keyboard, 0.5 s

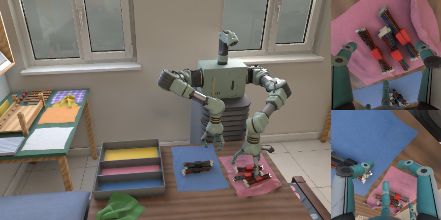R 249 889 1266, 0 100 0, 99 0 15, 61, tips 0 -39 146, 34 19 146, -33 19 146. L 409 918 1123, 0 100 0, 18 0 -98, 140, tips 0 78 147, 67 -39 147, -68 -39 147. Base. Camera 973, -1 47 88, 100 2 0

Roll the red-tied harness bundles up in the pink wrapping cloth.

L> a6 f1 s14 x1
